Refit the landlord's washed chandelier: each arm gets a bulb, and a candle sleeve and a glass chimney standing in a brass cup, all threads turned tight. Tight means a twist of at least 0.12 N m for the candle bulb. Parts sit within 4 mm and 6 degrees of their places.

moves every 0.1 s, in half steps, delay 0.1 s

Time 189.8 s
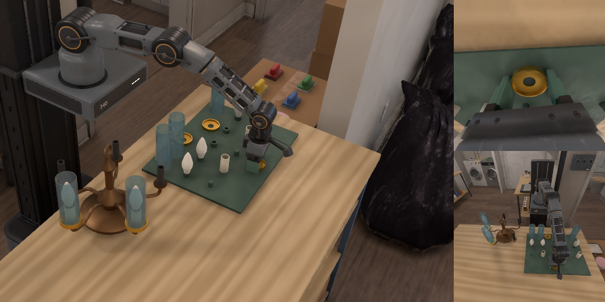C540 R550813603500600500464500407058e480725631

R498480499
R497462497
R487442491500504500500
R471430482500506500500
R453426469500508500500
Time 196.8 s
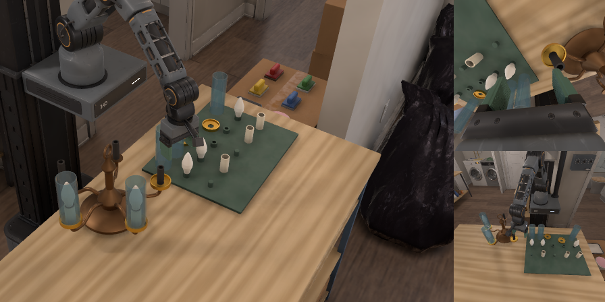C540 R493772571500600500429499430077e444675621

R575518563501478498500
R576524562500478500500
R575530560500478500500
R572536561501480498500
R566542555501482498500
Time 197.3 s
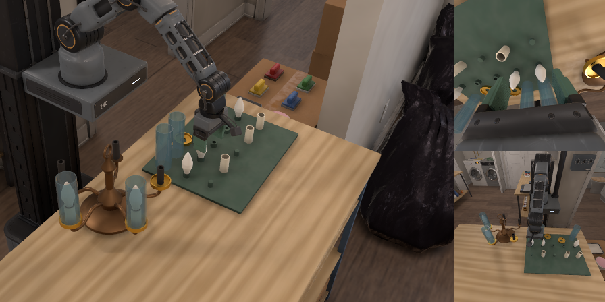C540 R512778586500600500443500418077e454679626

R560548547500484500500
R542552534500490500500
R526552522500494497500
R511544509500496497500
R503534503
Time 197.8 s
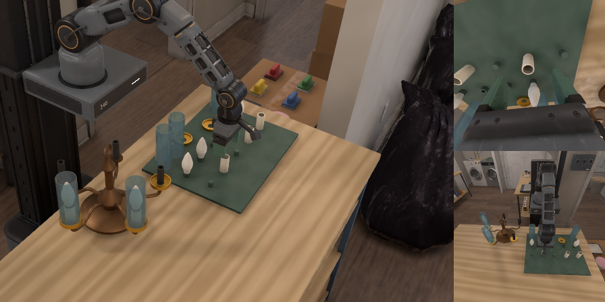C540 R524793596500600500453500412077e465691628

R501518498500500500500
hold
R498500499
hold
R500500500
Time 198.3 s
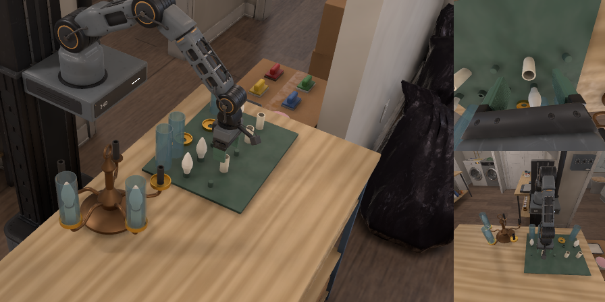C540 R524795596500600500453500412077e466692628

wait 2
R499512502500500500469
R499526502
R499536502
R500540500
R500534500
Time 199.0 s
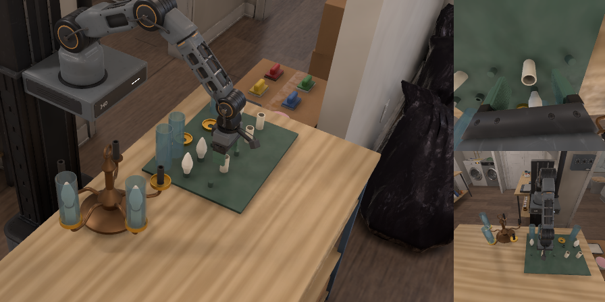C540 R524801596500600500453500412065e468697627

R500524500
R500512500
hold
hold
R500500500500500500475
hold
